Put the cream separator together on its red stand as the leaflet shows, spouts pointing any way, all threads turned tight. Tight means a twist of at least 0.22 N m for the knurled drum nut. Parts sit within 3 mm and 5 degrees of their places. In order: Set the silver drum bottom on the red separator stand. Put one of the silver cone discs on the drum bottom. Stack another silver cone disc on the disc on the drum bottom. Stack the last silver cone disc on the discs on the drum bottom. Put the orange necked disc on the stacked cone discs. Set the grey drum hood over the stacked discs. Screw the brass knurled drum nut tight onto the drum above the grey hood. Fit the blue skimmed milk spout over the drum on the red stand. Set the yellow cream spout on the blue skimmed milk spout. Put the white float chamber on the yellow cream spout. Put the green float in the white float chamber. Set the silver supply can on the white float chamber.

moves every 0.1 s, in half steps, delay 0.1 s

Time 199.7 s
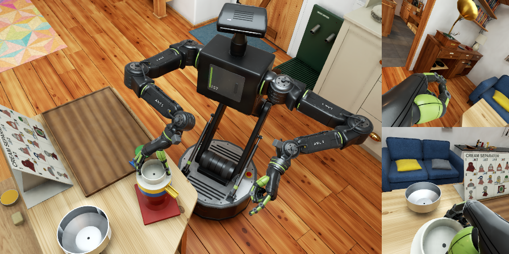C549 R472743405497588453400499504088t515487623i521589625m503591626r487588622l473588609e453701488 L552734377412542479477501597000t532422594i529390621m506460564r490463559l478462554e659717439

Rt500490495i500513500m501514500r501511499l500511495
Rt500491495i500516498m500515499r500516499l499515493
Rt500497498i500512498
Rt500504502i500505498r500509499
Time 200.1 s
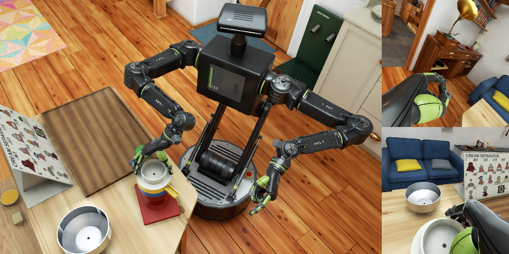C549 R472743405497588453400499504096t515479618i521604625m504605625r488601622l473600605e453701488 L552734377412542479477501597000t532422594i529390621m506460564r490463559l478462554e659717439

Rt500508505m500501500r500505500l500503498
Rr500503500
R500488504t500504502l500501499
R500470504
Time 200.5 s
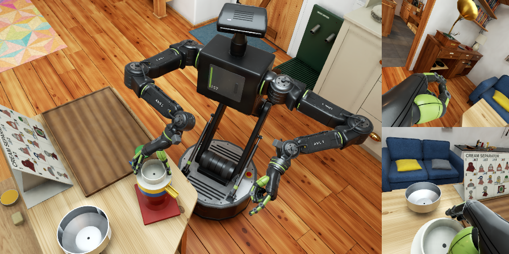C549 R472742405497588453400499504096t515486622i521604625m504607625r488608621l473603603e453701488 L552734377412542479477501597000t532422594i529390621m506460564r490463559l478462554e659717439

R499454503
R499444503
R501454504
R501476502
